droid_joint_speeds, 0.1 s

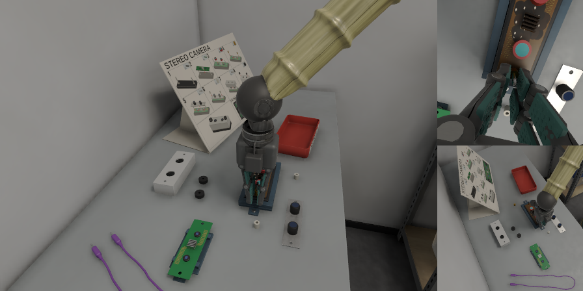R joints 136 2 22 95 -24 -46 112, 776 -46 46, 0 0 -100, -99 -17 0, 11. Torso joints 486. Camera 609 433 498, 40 -74 -54, -89 -45 -5

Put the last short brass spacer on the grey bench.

[0.10, 0.02, 0.01, 0.03, 0.03, -0.06, -0.02, 0.93, 0.001]
